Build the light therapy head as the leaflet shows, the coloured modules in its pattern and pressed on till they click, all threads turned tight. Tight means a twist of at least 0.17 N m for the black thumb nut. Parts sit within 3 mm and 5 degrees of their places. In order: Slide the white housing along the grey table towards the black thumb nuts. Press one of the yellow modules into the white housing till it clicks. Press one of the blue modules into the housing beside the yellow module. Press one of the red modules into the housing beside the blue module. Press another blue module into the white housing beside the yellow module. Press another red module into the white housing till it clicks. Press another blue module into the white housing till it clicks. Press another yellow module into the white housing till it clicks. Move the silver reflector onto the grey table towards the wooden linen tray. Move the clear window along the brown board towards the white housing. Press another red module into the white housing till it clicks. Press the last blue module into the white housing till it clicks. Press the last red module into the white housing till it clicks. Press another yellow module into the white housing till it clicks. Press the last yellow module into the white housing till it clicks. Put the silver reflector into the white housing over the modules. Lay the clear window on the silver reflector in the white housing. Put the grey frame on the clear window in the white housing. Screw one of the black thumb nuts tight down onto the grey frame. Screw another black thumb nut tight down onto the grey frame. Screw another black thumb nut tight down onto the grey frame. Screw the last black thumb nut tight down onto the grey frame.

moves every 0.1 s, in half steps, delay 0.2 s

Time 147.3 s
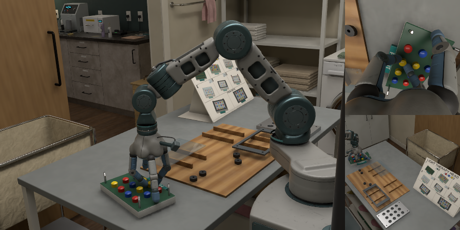C518 R474647532499600500402499482013t500484657i597500656m500517657r392500651e536544530

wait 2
R500510500t500507497m500488495
R500500500t500500501m500500501
R500498500t500498500m500502500
R500496500t500496499m500504499
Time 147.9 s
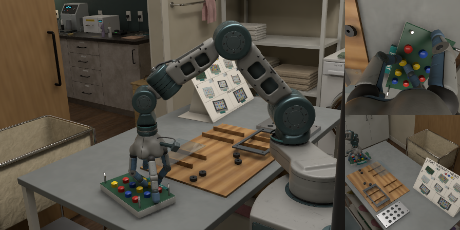C518 R474648532500600500402500482014t500484657i597500656m500517657r392500651e535544530

R500484500t500493499i508500496m500506499r496500497
R498470500t500493500i515500492m500506500r493500495
R498476500t500496501i515500491m500503501
Ri514500490r494500495
